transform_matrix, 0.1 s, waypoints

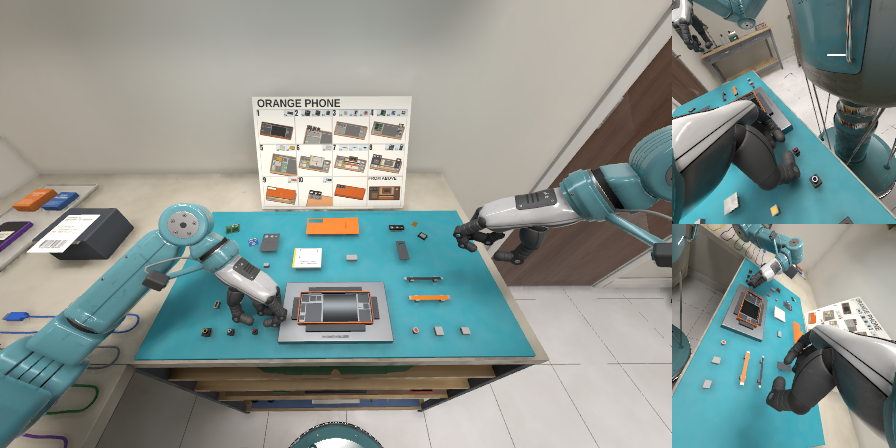R 400 -246 151, 0 0 -100, 42 91 0, 13, tips 17 27 106, 17 67 108, 6 43 74. L 333 144 22, -37 3 -93, 10 99 -1, 8, tips 17 -30 107, 18 -63 108, 6 -44 75. Base. Head 0 46. Camera 168 0 466, 70 0 -72, 0 -100 0
right matrix: -0.906 0.423 0.002 0.400 0.423 0.906 -0.003 -0.246 -0.004 -0.002 -1.000 0.151; gripper: 0.013; thumb: 0.017 0.027 0.106; index: 0.017 0.067 0.108; middle: 0.006 0.043 0.074
left matrix: -0.922 0.104 -0.373 0.333 0.099 0.995 0.033 0.144 0.375 -0.007 -0.927 0.022; gripper: 0.008; thumb: 0.017 -0.030 0.107; index: 0.018 -0.063 0.108; middle: 0.006 -0.044 0.075
base: 0.000 0.000 0.000
head: 0.000 0.800

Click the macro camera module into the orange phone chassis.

right matrix: -0.910 0.415 0.012 0.400 0.415 0.910 0.007 -0.246 -0.008 0.011 -1.000 0.151; middle: 0.006 0.044 0.074
left matrix: -0.922 0.104 -0.373 0.330 0.099 0.995 0.033 0.146 0.374 -0.007 -0.927 0.020; index: 0.018 -0.064 0.108; middle: 0.006 -0.043 0.074
